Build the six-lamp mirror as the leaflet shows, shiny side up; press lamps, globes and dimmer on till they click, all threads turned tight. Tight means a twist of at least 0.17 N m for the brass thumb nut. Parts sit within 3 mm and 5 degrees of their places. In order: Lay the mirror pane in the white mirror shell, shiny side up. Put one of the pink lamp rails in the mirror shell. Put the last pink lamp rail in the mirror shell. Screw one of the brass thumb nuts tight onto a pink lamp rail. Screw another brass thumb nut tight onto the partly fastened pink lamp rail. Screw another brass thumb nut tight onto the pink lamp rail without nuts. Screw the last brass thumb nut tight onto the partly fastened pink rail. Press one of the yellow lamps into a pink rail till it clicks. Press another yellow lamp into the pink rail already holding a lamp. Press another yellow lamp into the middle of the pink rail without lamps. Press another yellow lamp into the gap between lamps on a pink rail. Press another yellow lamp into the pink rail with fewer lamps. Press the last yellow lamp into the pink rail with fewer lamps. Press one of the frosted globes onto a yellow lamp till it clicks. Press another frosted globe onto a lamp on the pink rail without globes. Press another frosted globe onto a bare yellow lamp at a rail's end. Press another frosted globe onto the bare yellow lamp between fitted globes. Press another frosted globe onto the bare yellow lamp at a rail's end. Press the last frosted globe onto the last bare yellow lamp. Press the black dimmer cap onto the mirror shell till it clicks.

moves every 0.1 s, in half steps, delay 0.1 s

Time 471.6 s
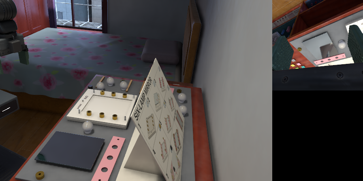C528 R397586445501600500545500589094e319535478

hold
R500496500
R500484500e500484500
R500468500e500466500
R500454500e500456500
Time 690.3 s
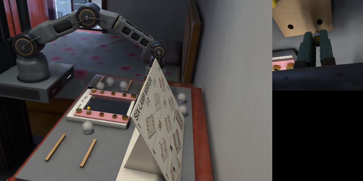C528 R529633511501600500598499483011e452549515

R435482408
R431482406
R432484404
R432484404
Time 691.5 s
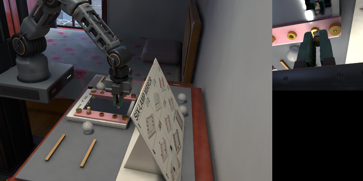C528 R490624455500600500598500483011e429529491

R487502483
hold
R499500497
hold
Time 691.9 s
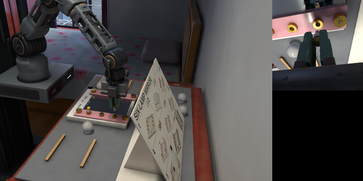C528 R488625452500600500599500483011e428528490

hold
R500516500
R501530498
R501530498
R500520500
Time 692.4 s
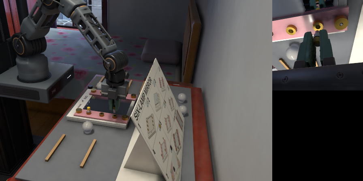C528 R488629452500600500598500483011e430530489

R499514502
R500512500
hold
R500502500
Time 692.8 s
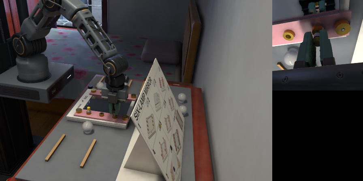C528 R488632452500600500598500483011e431531488

hold
hold
R500512500
R500522500
R500526500
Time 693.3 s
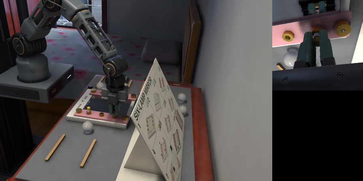C528 R488633452500600500598500483011e431532488

R500530500
R500532500
R500530500
R500516500
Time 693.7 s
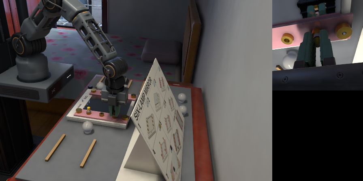C528 R488634452501600499598499483011e432532488

R500504500
R500498500
R500494500
hold
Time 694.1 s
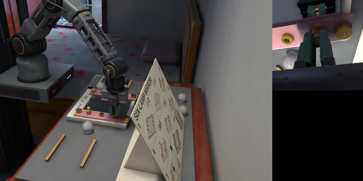C528 R488634452500600499598500483011e431532488

hold
R500496500502500501510
R500498500502500501509
R500500500
hold
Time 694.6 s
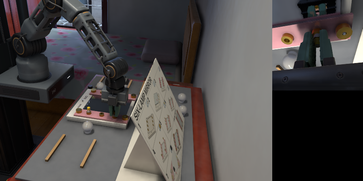C528 R488633452500600500598500483021e431532488

hold
hold
R500500500
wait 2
R500484500
R503468507500500500505
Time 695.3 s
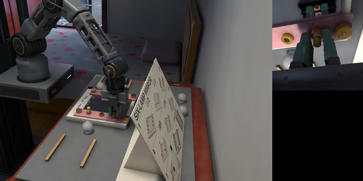C528 R488633452500600500598500483020e431532488

R516466538
R532476574
R545488603
R549496615
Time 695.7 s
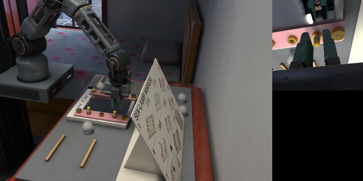C528 R493627463500600500598500483024e432529496

R551500619
R551500619
R551500619
R552500617
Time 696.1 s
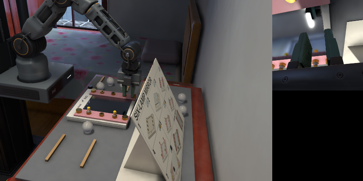C528 R503627488500600500598500483025e436530506

R551502619500500500500
R553502620
R551504619
R550506613
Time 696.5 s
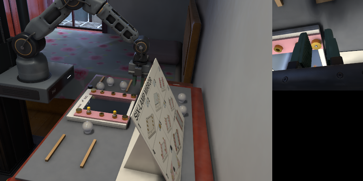C528 R514627514500600500598500483025e443535518

R538512587
R525518558
R515518533
R511512521
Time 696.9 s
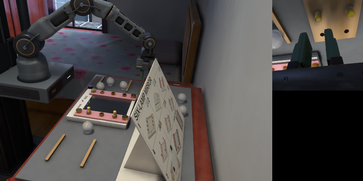C528 R522630531500600500598500483025e447542524

R505506510
hold
R500500500
hold
R500502500
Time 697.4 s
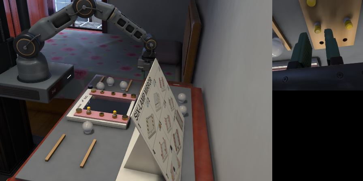C528 R522631533500600500598500483025e448543525

R501514498
R499528497
R499534497
R498530499
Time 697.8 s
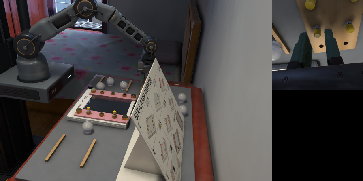C528 R522637532500600500598500483025e449545525

R500524500
R500518500500500500481
R500508500
hold
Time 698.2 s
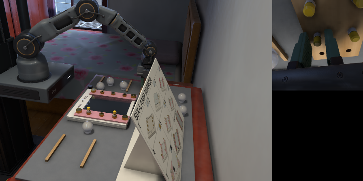C528 R522640532500600500598500483025e450547525

hold
hold
hold
hold
